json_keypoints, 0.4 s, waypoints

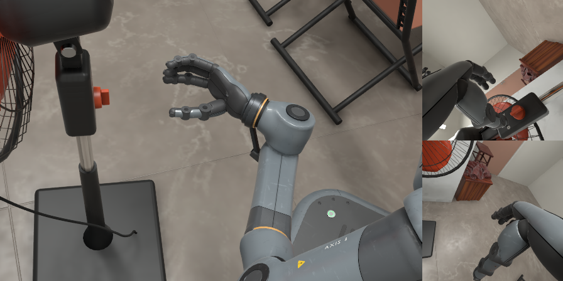R 582 -190 854, 0 0 -100, 100 0 0, 96, tips 17 -13 122, 29 106 124, 6 107 125, -18 107 121. L 534 37 629, 82 58 1, -58 81 2, 69, tips 17 -4 124, 28 -91 125, 6 -89 125, -16 -88 122. Camera 291 599 1369, 15 -56 -82, -89 -43 13
{"right": {"points": [582.1, -190.3, 974.1, 524.1, -190.4, 854.2, 640.1, -190.2, 854.1], "thumb": [16.8, -12.7, 121.9], "index": [29.1, 105.9, 123.5], "middle": [5.6, 107.0, 124.6], "ring": [-18.0, 106.8, 121.1]}, "left": {"points": [435.9, -32.6, 628.8, 507.8, 73.3, 630.6, 559.6, 0.6, 628.4], "thumb": [17.1, -4.0, 124.0], "index": [27.6, -91.2, 124.9], "middle": [5.6, -88.5, 124.8], "ring": [-16.2, -87.6, 121.8]}}

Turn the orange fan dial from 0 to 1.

{"right": {"points": [581.9, -190.3, 974.3, 523.9, -190.5, 854.3, 639.9, -190.3, 854.3]}, "left": {"points": [428.5, -37.4, 628.4, 492.5, 79.5, 630.6, 559.8, -14.9, 627.7], "thumb": [17.0, 13.1, 122.1], "index": [28.7, -106.2, 123.8], "middle": [5.6, -106.5, 124.8], "ring": [-18.2, -106.6, 120.8]}}
